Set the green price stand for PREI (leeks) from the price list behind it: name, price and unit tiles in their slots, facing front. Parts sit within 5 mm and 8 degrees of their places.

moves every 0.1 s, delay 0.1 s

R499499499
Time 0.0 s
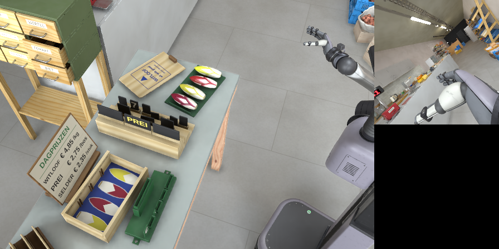C553 R624747546407496535535495593081t513490603i518589604m503590605r489590602e717789489

R499497499
R499492499e500492500
R499484499e500484500
R499475499e500477501
R499471499e499474502
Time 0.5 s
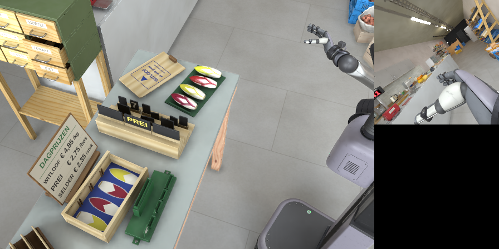C553 R624743546407496535536495593081t513490603i518589604m503590605r489590602e717786489

R499472500e500474501
R499473500e500474501
R499475499e500476500
R499477499e500477499
R499476499e500477499
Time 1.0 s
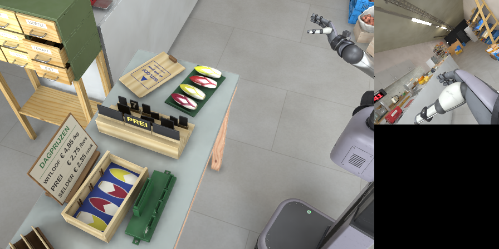C553 R624731546407496535535495593081t513490603i518589604m503590605r489590602e717774490

R499476499e500477499
R499477499e500477499
R499482499e501480496
R499489499e501487496
hold
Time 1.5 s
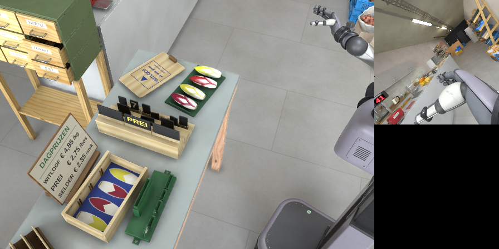C553 R624721546407496535536495593081t513490603i518589604m503590605r489590602e717764489

hold
hold
R499499500 B501501502
B507506509
B515514520
B523522532
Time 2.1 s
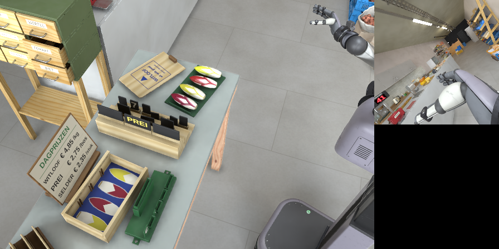C553 R622721545406496534534496594081t513490603i518589604m503590605r489590602e715762489

B530529542
B537535551
B541540558
B544544563
B545545565
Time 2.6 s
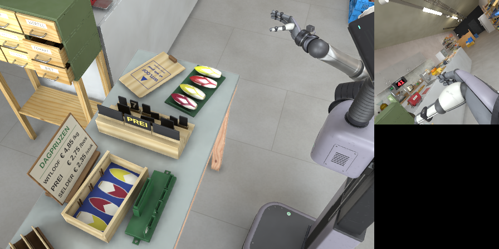C553 R575721533402496518518495598081t513490603i518589604m503590605r489590602e677762494

B545545565
B544544563
B541541558
B536535552
B530529543
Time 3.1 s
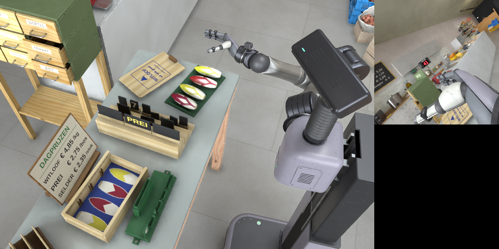C553 R513721503400496494494495600081t513490603i518589604m503590605r489590602e622762489

B524522533
B516514522
B507506510
hold
hold
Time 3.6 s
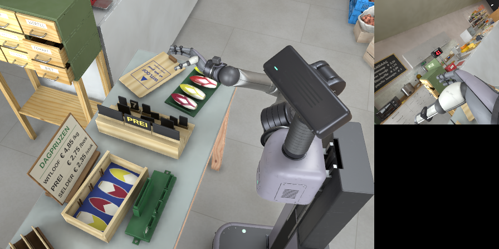C553 R488721484402497483483495598081t513490603i518589604m503590605r489590602e598762482

hold
hold
hold
hold
hold
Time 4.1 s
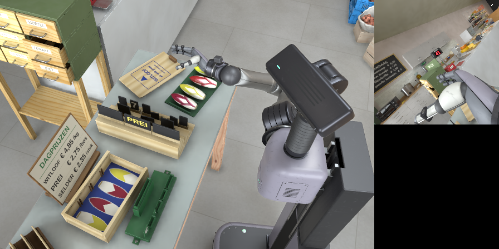C553 R489721484402496483483495598081t513490603i518589604m503590605r489590602e599762483

R497499502500501497500t500502501i500498501m500498500r500498500
R491499507500503493500t500510501i500489501m500489500r500489500
R477498518499505487500t500511501i500488501m500488500r500488500
R463497528499507483500t500513500i500488500m500488500r500489500
R454498530499508480500t500511500i500490500m500488500r500488500
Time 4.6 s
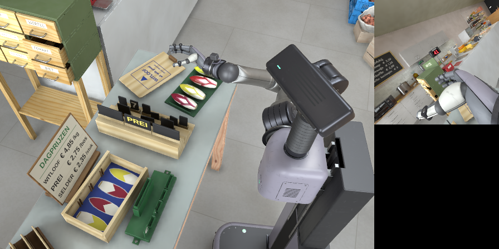C553 R486721487401504486486497599069t513498605i518579606m503581605r490581602e595757486

R452501527500509479500t500511500i500490500m500489500r500489500
R455508520500509478500t500510500i500495500m500497500r500493500
R458517514501508478500t500503500m500498500r500498500
R461527509501508478500t500506499i500496499m500497499r500498500
R463533506501508478500t501517497i500488499m500492499r500499500
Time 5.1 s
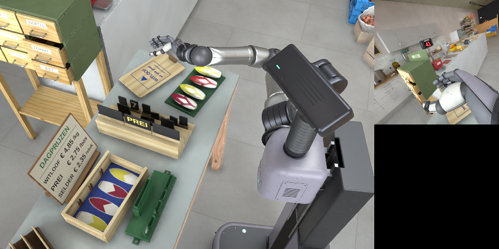C553 R466724500407536498498500600044t513512605i518568606m503569605r490568602e576732494

R465539503501508478500t500503500i500498500m500499500
R466544501501508478500t500495501i500503501m500501501
R468549499502508478500i500506500
R469553498502507478500
R473556497502507478500
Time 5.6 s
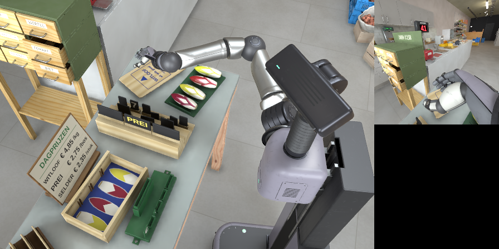C553 R450744502425566510511497599038t513515605i518565606m503566605r490567602e554714489

R478560496502507479500
R483562496503508480500
R488561496503507483500
R493552497502505488500
R498540498501503493500
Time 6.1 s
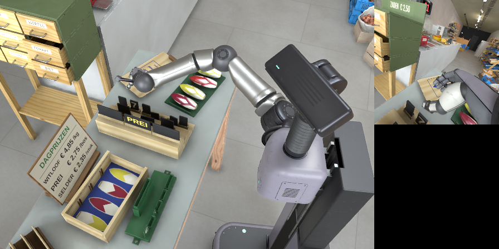C553 R440773501452586520520488597041t513513605i518566605m503567606r490567602e529716476

R501525499
R501514499
R501506499
hold
hold
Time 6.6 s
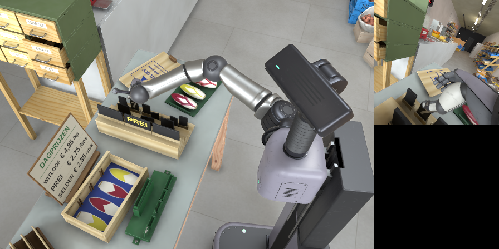C553 R440785501458588522522486597041t513513605i518566605m503567606r490567602e523722471

hold
hold
hold
R501498498
R501497498
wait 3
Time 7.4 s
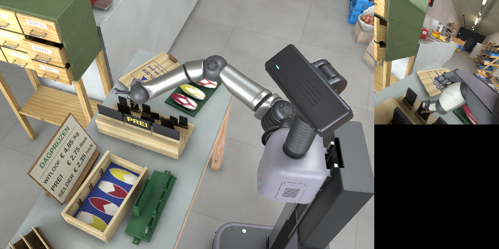C553 R440785501458588522521486597041t513513605i518566605m503567606r490567602e523722472

R502504501t500505500i500497501m500496500r500496500
R503510503t500506500i500495501m500494500r500495500
R503516503t500506500i500495500r500495500
R502518502t500505500i500493500m500494500r500495500
R501519501t500505500i500493500m500494500r500494500
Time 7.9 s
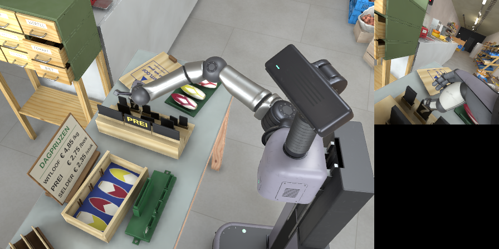C553 R441789502458588522521486597030t513519605i518562606m503561606r490562602e523723472

R501520500t500505500i500494500m500494500r500495500
R501523499t500505500i500493500m500494500r500494500
R501524499t500505500i500493500m500494500r500494500
R501520499501499500500t500505500i500493500m500494500r500494500
R501514499t500505500i500493500m500494500r500494500
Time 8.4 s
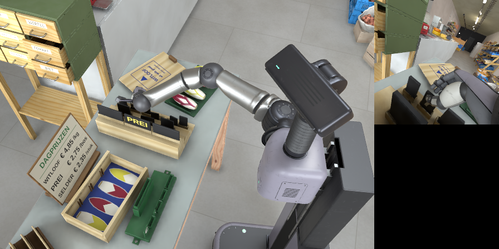C553 R441800503458588522521486597013t513526605i518551606m503552606r490553602e521729470

R501507499t500505500i500493500m500494500r500494500
R501502499500500500500t500506499i500494499m500494499r500494500
Rt500507498i500494498m500498499r500492500
Rt501520492i499487494m500496497r500493500
R500499499t503531484i498480490m501493496
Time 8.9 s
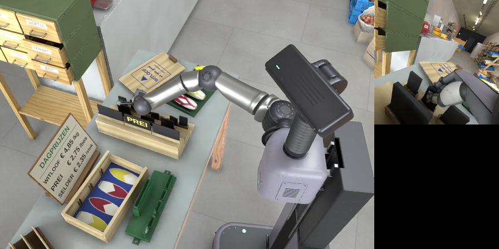C553 R441803503458588522521486597002t513530605i518546606m503545605r489543603e520731469

Rt504533480i497478488m501492495
Rt504533481i497477488m501491496r501493496
Ri497476488
hold
Rm498492495r502495498
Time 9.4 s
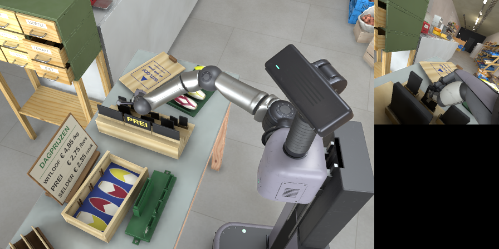C553 R441803503458588522521486597000t515532604i518545606m506543605r489540602e520731469

Rt502533481m498492495
Rt501533481
Rt501533481r501496498
hold
hold
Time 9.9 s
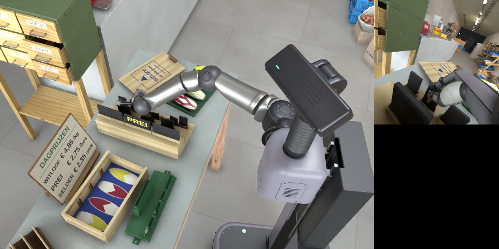C553 R441803503458588522521485597000t514532604i518545606m502543604r490540603e520731469

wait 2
R501489499e505497505
R501477498
R501459497500498500500
R501445494500495500500
R502437488501490500500
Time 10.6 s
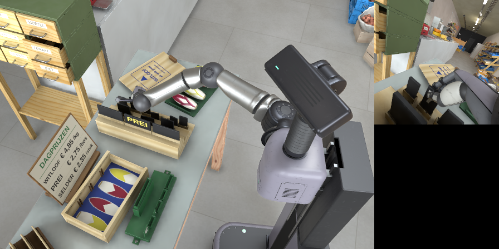C553 R440796502458588522520486597000t514532604i518545606m502543604r489540603e522728471

R502437479502485500500
R502444468503482500500
R502452457503481500500
R503463447503481500500
R504473440503481501500e510486503
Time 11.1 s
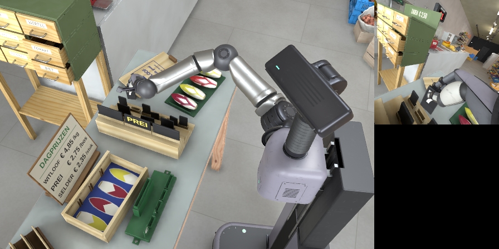C553 R441770491454588515498483598000t514532604i518545606m502543604r489540603e532713477

R505484436503480501500
R507491435503480500500
R509497434502480500500
R512499434502480500500
R514499435502480499500
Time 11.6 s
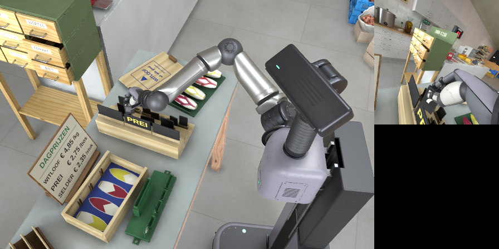C553 R443762463451587504468478592000t514532604i518545606m502543604r489540603e534707477

R515499436502480499500e495494493
R517499436502480499500e494495492
R519499436502479499500e493494491
R521499437501479498500e493493490
R522499438501479498500
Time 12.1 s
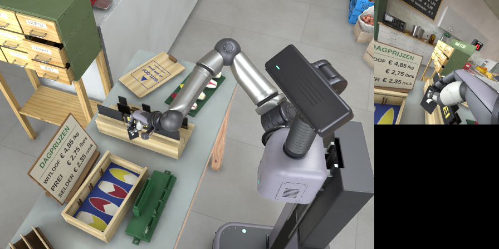C553 R450762433452588491440475576000t514532604i518545606m502543604r489540603e532704473

R524501439500479498500
R525502439499478498500
R527508441499478497500
R527516444499478498500
R526527450498478498500e483512488
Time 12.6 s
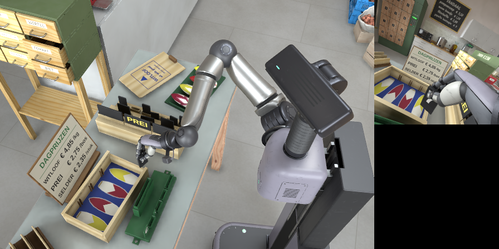C553 R462763405461589476417478552000t514532604i518545606m502543604r489540603e527701466

R523537457497478498500e482522493
R518548468496479498500
R513555478496481499500
R508550487497486500500
R504540494498492500500
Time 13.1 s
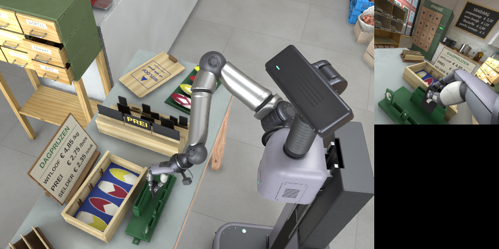C553 R471781387474589462404481523000t514532604i518545606m502543604r489540603e519711462

R502526498
R501516499
hold
hold
hold
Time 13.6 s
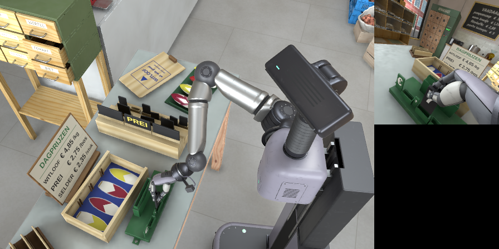C553 R473794385477588458403482516000t514532604i518545606m502543604r489540603e516719462

hold
hold
R500500499
hold
R500500500
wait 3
R500500499
R500502499500501501500
R500504500499501502500
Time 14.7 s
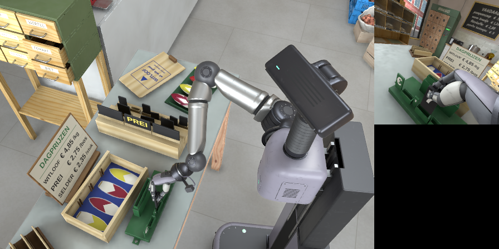C553 R472794385477588458403482516000t514532604i518545606m502543604r489540603e516719462

R500506500
R500506500
R501506500
R501506499
R501507499
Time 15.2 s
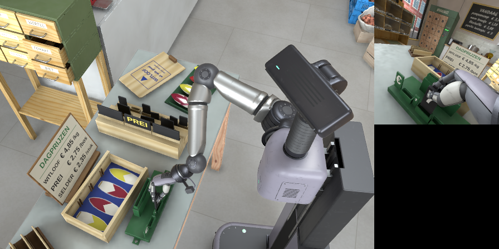C553 R472796386475587458403480517000t514532604i518545606m502543604r489540603e516722462

R500507499
R500507499e499509500
R500506499
R500506500
R500506500
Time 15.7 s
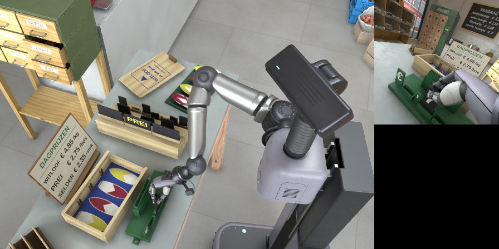C553 R472800385475587458403480517000t514532604i518546606m502543604r489540602e515725462

R501505499
hold
hold
R500500499500500500500t502525488i498482492m501494497r501497498
Rt501509497i499494498m500498499r500499500
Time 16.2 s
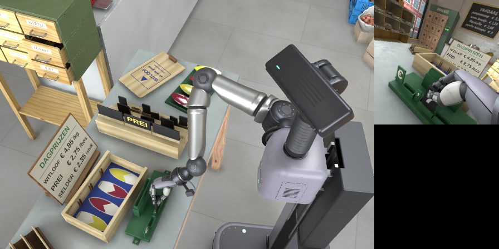C553 R472801386475587458404480517000t514532604i518546606m502543604r489540602e515726462

R500499499t500499500i500501500m500501500r500501500
R500498499t500498500i501502500m500502500r500502500
R500497499t500497500i501503500m500503500r500504500
R500496499t500497500i500504500m500504500r500505500
R501491499t499489499i500513499m500512500r500514500
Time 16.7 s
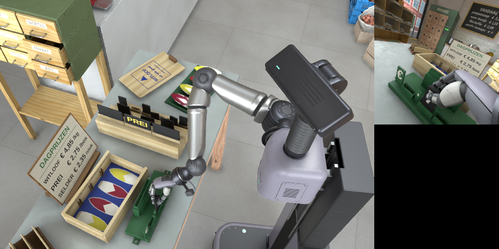C553 R472801386475587457404480517005t514529605i518548607m502545604r489542602e515726462

R501483500t499486500i500515499m500516501r500517500
R499467502500497502500t499489500i500511499m501514501r500513500
R497453506501494504500r500509500
R494447516503489507500t499498500i499501500m501503500r500506500
R491451527504485509500m501501500e540472535
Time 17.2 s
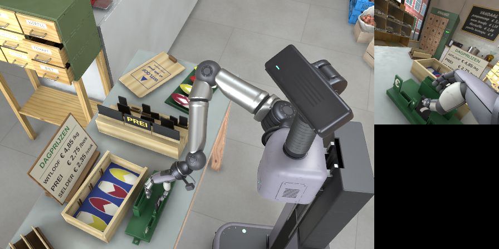C553 R471790387474586457403478514034t513516604i518563605m502562605r489560603e518718465

R487461539504483510500
R485471548504483509500
R486482555505484508500
R488490558505483507500
R492496559505482505500
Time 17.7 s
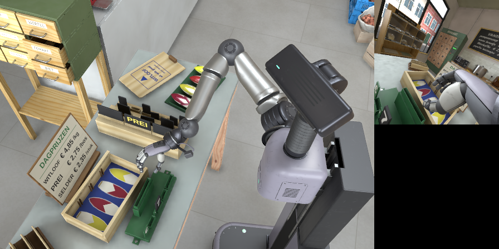C553 R465774405473586456407465489036t513515604i517563606m503563605r489564603e538710480

R495499559505482503500
R500500559506482502500
R504500559506481501500
R509499559505480499500
R513499558505480497500
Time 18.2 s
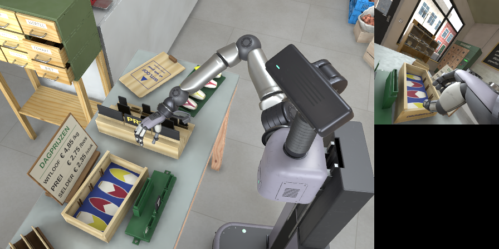C553 R464773433480588456417461460036t513515604i517563606m503563605r489564603e553713488

R517500557504480495500
R520500555504480493500
R524502552503480492500
R527505550503480491500
R528510545501480490500
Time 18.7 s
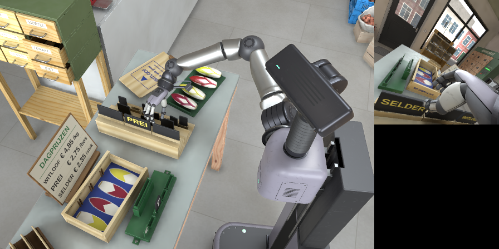C553 R472773460500591459431470434036t513515604i517563606m503563605r489564603e555715490

R526515539501481490500
R522522530500481489500
R517527521499482489500
R511529512499485491500
R506528505499490494500
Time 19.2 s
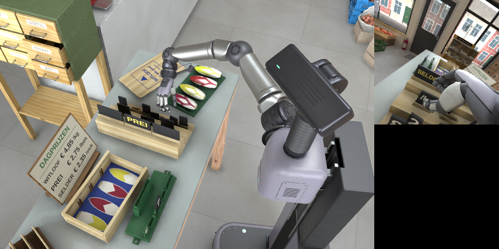C553 R484781478526589463450480416036t513515604i517563606m503563605r489564603e543720486

R504521501
R502513500500498499500
R501506499
hold
hold
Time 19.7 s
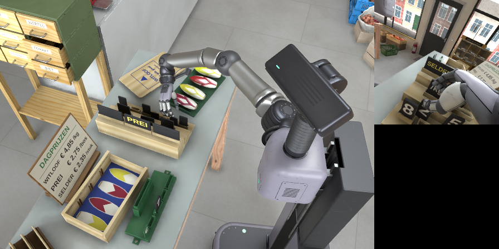C553 R486790480534587465457481412036t513515604i517563606m503563605r489564603e536727483

R501499499
hold
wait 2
R500502498500502499500t500505500i500494500m500495500r500494500
R499505498500503499500
R499511498t500505500i500494500m500495500r500494500
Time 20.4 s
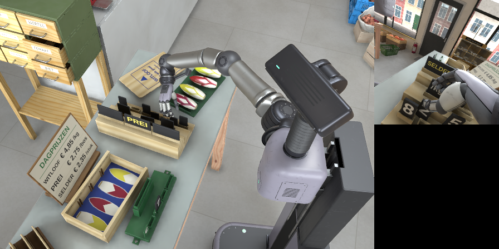C553 R486791479534587465456482412034t513516604i517562606m503562605r489563603e536727483

R500516499t500504500i500494500m500495500r500494500
R500521499t500504500i500494500m500495500r500494500
R501524499t500504500i500493500m500495500r500494499
R501521499t500504500i500493500m500495500r500494499
R500515498t500504500i500493500m500495500r500494500
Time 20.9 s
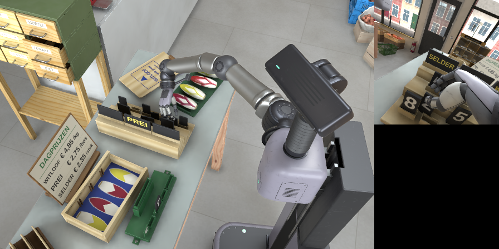C553 R485797479534587464455482413019t513522604i517553606m503554605r489554603e534732482

Rt500505500i500493500m500495500
R501502499t500505500i500494499m500495500r500495500
Rt500505500m500495500r500494500
Rt499500500m500495500
Rt501507498i500495498m500499499r500494500
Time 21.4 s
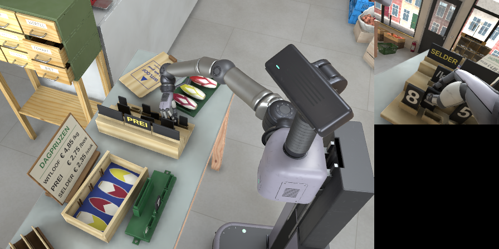C553 R485803479534587464455482413005t513528605i517544606m503546606r489545602e532735481

Rt502521492i499487495m500496497
Rt504533483i498481490m501493495r501495498
Rt506534481i498478489m501492496r502494497
Ri497478488
Rt504532482
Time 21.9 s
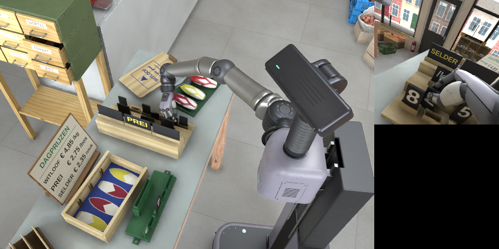C553 R485803479534587464455482413000t514531604i518544606m504543604r489541603e533735481

Rt502531482i498476487r500497498
Rt501531482m499494496
Rt500531482
hold
hold
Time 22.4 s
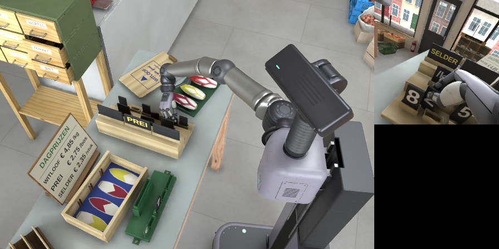C553 R486803479534587464455482413000t514531604i517544606m504543604r489540602e533735481

hold
hold
R500490499
R500478499500501500500
R500460498500502501500
R501447497500504503500
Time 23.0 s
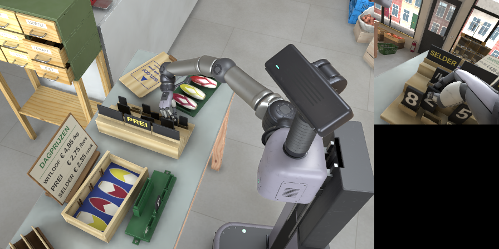C553 R485800479534587464454482413000t513531604i517544606m503543604r489540602e533733481

R499439493500509507500
R497440488499513510500
R493446481498516512500
R489452474497518513500
R484461465496519512500
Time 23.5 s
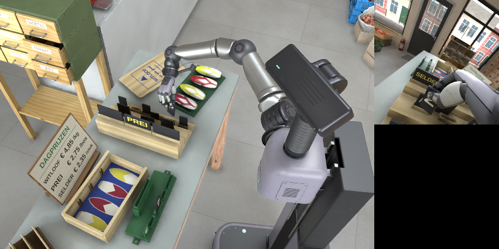C553 R484778477521589460446477419000t513531604i517544606m503543604r489540602e551717489

R481469457495519511500
R479479450495519510500
R479487446494519510500
R480494442493519508500
R481498440493519506500
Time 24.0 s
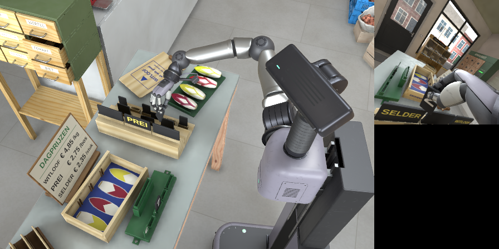C553 R474763456489587452429460442000t513531604i517544606m503543604r489540602e565718492

R482499438493518504500
R484501437494517502500
R487501436494516499500
R490502436495516497500
R492501435495515496500
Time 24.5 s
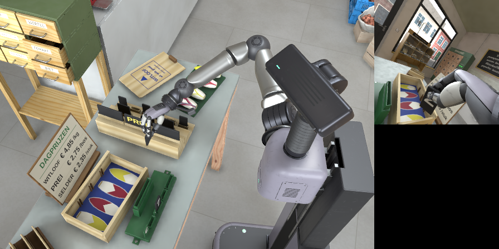C553 R465762428471581449419451469000t513531604i517544606m503543604r489540602e559715491

R494502434496514494500
R497504434496513493500e449482469
R499508435497513492500
R502514437498512491500
R504519439498512491500
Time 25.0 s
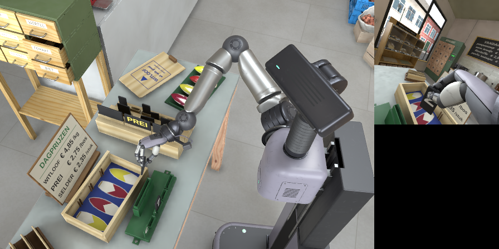C553 R463763399468581451409458491000t513531604i517544606m503543604r489540602e537707478

R506528443499512490500
R506536449499513489500e455511445
R506545459500513488500
R505551470500512489500
R503547483500508493500
